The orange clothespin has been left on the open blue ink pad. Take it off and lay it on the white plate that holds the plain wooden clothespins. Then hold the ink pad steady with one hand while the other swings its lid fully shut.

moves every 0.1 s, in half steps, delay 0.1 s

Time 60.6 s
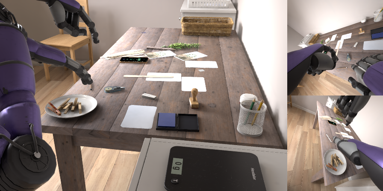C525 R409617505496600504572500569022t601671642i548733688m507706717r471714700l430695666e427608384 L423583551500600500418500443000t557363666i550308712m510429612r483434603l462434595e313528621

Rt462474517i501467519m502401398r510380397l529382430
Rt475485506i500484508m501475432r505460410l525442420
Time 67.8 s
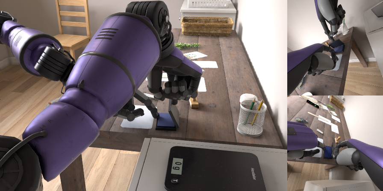C525 R514614458496600492558509581000t558637666i552691713m509570612r483566602l461566596e443576335 L482640483521597509412523459000t557363666i550307712m510429612r483434603l462434595e351565551

hold
hold
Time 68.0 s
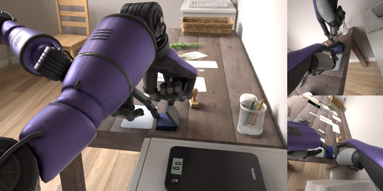C525 R511615458495600491558510581000t558637666i551692712m509570612r483566602l461566596e443576334 L482639483521597509412523459000t557363666i551308713m510429612r483434603l462434595e351565551

Li500504501
R496500500
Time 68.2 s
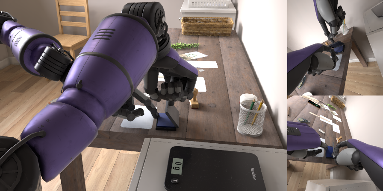C525 R512615458495599491558510581000t558637666i551692712m509570612r483566602l461566596e443576334 L482639483521597509412523459000t557363666i551308713m510429612r483434603l462434595e351565551

R482512499
R470526500 L496504500
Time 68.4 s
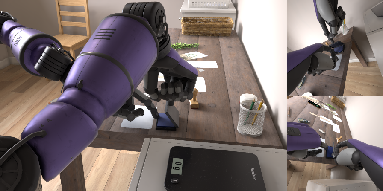C525 R511615458494599491558511581000t558637666i551692712m509570612r483566602l461566596e443576334 L482639483521597509412523459000t557363666i551308712m510429612r483434603l462434595e351565551

R470530500 L494500500
R477524501 L494496500i500505501
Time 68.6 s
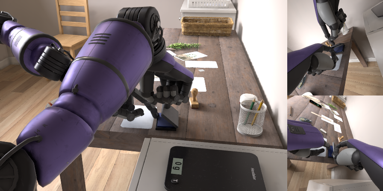C525 R508618458494599491558511581000t558637666i551692712m509570612r483566602l461566596e442577333 L482639483521597509412523459000t557363666i551307712m510429612r483434603l462434595e351565551

R486516502 L490496502
R489512500 L487502501
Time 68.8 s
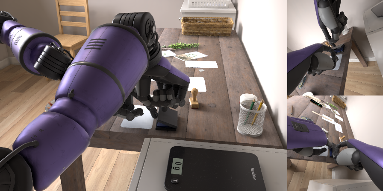C525 R506621459495599491558510581000t558637666i551692712m509570612r483566602l461566596e441579332 L481639483521597509411522459000t557363666i551310713m510429612r483434603l462434595e351565552

R489514500 L489508500i499499500
R488516498 L493510499i500497499
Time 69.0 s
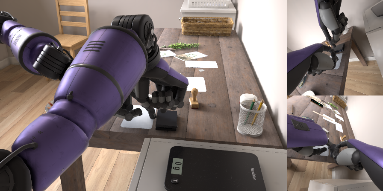C525 R505622459494599491558511581000t558637666i551692712m509570612r483566602l461566596e440579331 L480640483520598509411522459000t557363666i551312713m510429612r483434603l462434595e351565552

R491516499 L497508499i500496499
R491516499 L500504500
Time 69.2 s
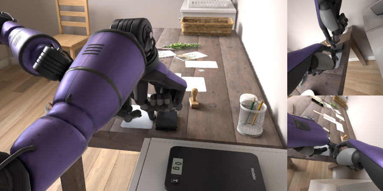C525 R504625459494599491558511581000t558637666i551692712m509570612r483566602l461566596e439580331 L480641483519598509411521459000t557363666i550310713m510429612r483434603l462434595e351566552

R494514500
R496514500 L500500500
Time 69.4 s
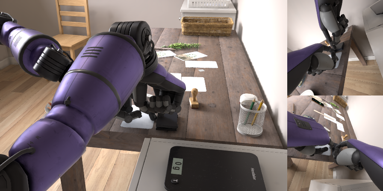C525 R503626459494599491558511581000t558637666i551692712m509570612r483566602l461566596e439581331 L480641483519598509411521459000t557363666i551308712m510429612r483434603l462434595e350566552

R497510499496500502500 L502500499
R497512497493500505500
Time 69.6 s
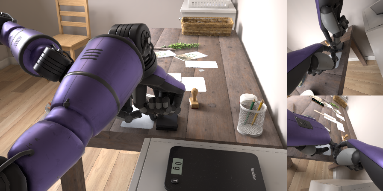C525 R503627459494599492558510581000t558637666i551692712m509570612r483566602l461566596e438582330 L480641483519598509411521459000t557363666i551308712m510429612r483434603l462434595e350566552

R499512498490500507500i500499501 L502500499
R498514496488500507500 L504500498
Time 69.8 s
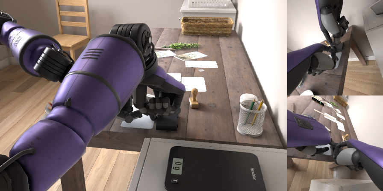C525 R503627459493599491558512581000t558637666i551693712m509570612r483566602l461566596e439582331 L480641483520598509411521459000t557363666i550308712m510429612r483434603l462434595e351566552

R497518497 Li500499500
hold
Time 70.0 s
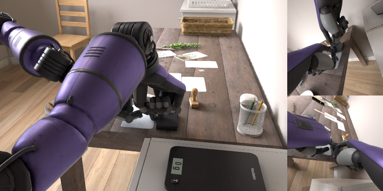C525 R503627459492599490557513581000t558637666i550693712m509570612r483566602l461566596e439581332 L480641483520598509411522459000t557363666i550309712m510429612r483434603l462434595e351566551

Ri500498501 Li501498500
hold
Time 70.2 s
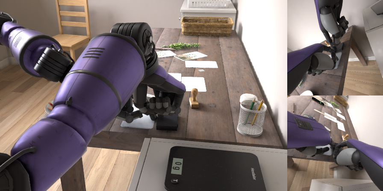C525 R503627459493599491558512581000t558637666i550693712m509570612r483566602l461566596e439581332 L481641483520598509411522459000t557363666i549309713m510429612r483434603l462434595e351566551

Li502498499
R498516494 L500500500i502497499
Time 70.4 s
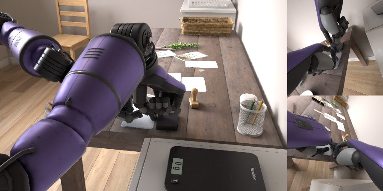C525 R503627459493599491558512581000t558637666i550693712m509570612r483566602l461566596e439582332 L481641483520598509411522459000t557363666i549309713m510429612r483434603l462434595e351566551

R498510494494500502500i501497501
R498502494499500498500 Li502497499
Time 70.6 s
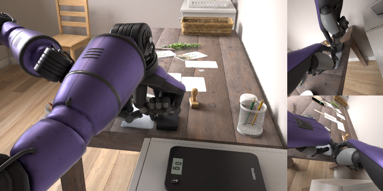C525 R503627459493599491558511581000t558637666i550694712m509570612r483566602l461566596e439582332 L481641483520598509411522459000t557363666i550309713m510429612r483434603l462434595e351566551

R498490496499500498500 L493494499
R499476498 L486484502i501498499
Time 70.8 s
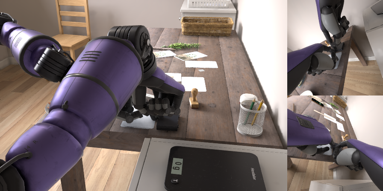C525 R503628459495600493558509581000t558637666i551691713m509570612r483566602l461566596e438582329 L481641483520598509411522459000t557363666i551306712m510429612r483434603l462434595e351566551

R497464499i500500499 L484474503i500501500
R497458497i500501499 L486464502i499501500e502484510
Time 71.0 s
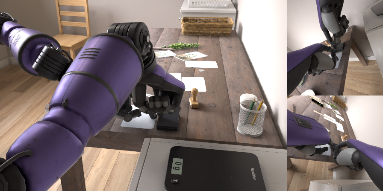C525 R503626459495600492558509581000t558637666i551690713m509570612r483566602l461566596e438581329 L479640483520598509411522459000t557363666i551306712m510429612r483434603l462434595e350566553

R495456489i500502499 L484456498i499502500e506478508
R491454480 L480448500i499501500
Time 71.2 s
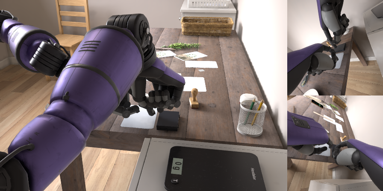C525 R503620459495599492558510581000t558637666i551691712m509570612r483566602l461566596e439580330 L478635484520598509411522459000t557363666i551307712m510429612r483434603l462434595e350564555

R487452469 L470446502
R484452461 L462444503
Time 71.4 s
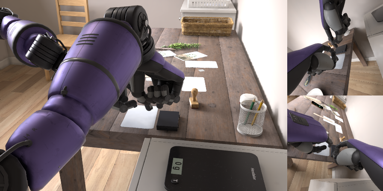C525 R502615456495600491558510581000t558637666i551692712m509570612r483566602l461566596e440578329 L475630484520598508411522459000t557363666i550308712m510429612r483434603l462434595e351562557

R482456462 L453448502e496484528
R484460463 L451454503e496484528
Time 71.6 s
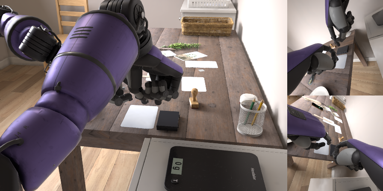C525 R500610452495600492558509581000t558637666i551692712m509570612r483566602l461566596e440575325 L471624484521597508411522459000t557363666i550308712m510429612r483434603l462434595e350561560

R485464465 L455460506e496488521
R487468469 L460464504e496490517
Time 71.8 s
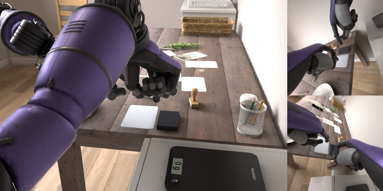C525 R498606449496600492558509581000t558637666i551692712m509570612r483566602l461566596e439573321 L466619485521597508412523459000t557363666i550308712m510429612r483434603l462434595e349559564

R488472471 L464468502e497490514
R490478476 L470474502
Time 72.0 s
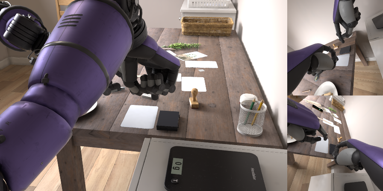C525 R497603446495600492558509581000t558637666i551692712m509570612r483566602l461566596e439570318 L463616486521597508411523459000t557363666i550308712m510429612r483434603l462434595e348558567

R494486485 L482484499
hold
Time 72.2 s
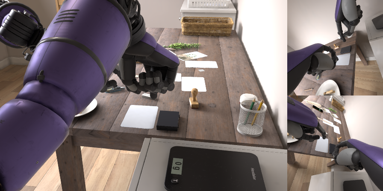C525 R496600443495600492558509581000t558637666i551692712m509570612r483566602l461566596e438569316 L459613486521597508411522459000t557363666i550308712m510429612r483434603l462434595e348557568

hold
hold
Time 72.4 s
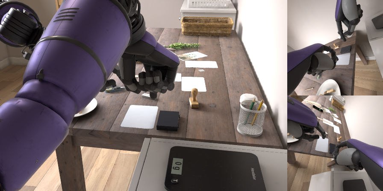C525 R496600443495599492558510581000t558637666i551692712m509570612r483566602l461566596e438568316 L459613486520598508411521459000t557363666i550308712m510429612r483434603l462434595e348556568

L497496499
hold
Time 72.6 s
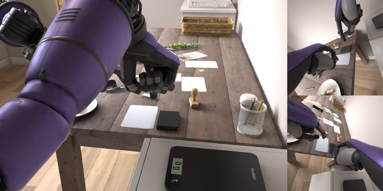C525 R496601443494599491558511581000t558637666i551692712m509570612r483566602l461566596e439568316 L459613486519598509411521459000t557363666i550308712m510429612r483434603l462434595e349556568

hold
hold
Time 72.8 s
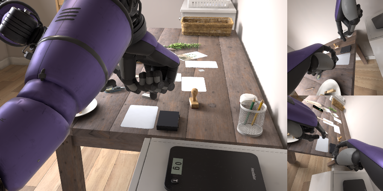C525 R496600443494599491558511581000t558637666i551692712m509570612r483566602l461566596e439568316 L459613486519598509411521459000t557363666i550308712m510429612r483434603l462434595e349556568

hold
hold
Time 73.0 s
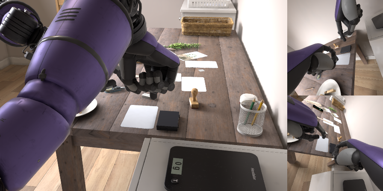C525 R496600443494599491558511581000t558637666i551692712m509570612r483566602l461566596e439568316 L459613486519598509411521459000t557363666i550308712m510429612r483434603l462434595e349556568

hold
hold
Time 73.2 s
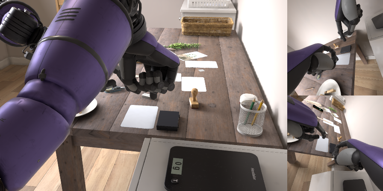C525 R496600443494599491558511581000t558637666i551692712m509570612r483566602l461566596e439568316 L459613486519598509411521459000t557363666i550308712m510429612r483434603l462434595e349556568

hold
hold
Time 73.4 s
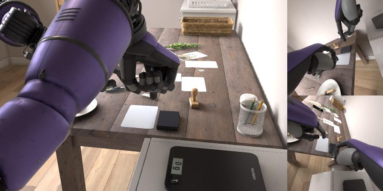C525 R496600443494599491558511581000t558637666i551692712m509570612r483566602l461566596e439568316 L459613486519598509411521459000t557363666i550308712m510429612r483434603l462434595e349556568

hold
hold
